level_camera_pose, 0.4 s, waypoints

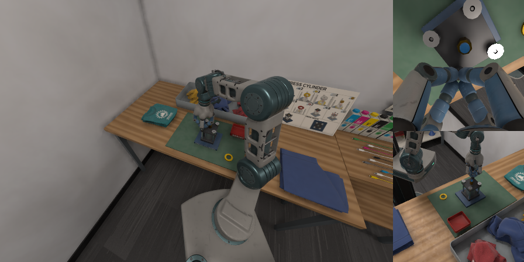R 39 561 521, 0 100 0, -20 0 -98, 7, tips 0 -13 158, 13 0 157, 0 13 158, -13 0 158. Base. Camera 732, 0 76 65, 100 0 0
R510640380500600500480500402007t500500500i500500500m500500500r500500500 B500500500

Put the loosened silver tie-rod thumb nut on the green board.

R510640380500600500463500407021t500489500i511500500m500512500r489500500
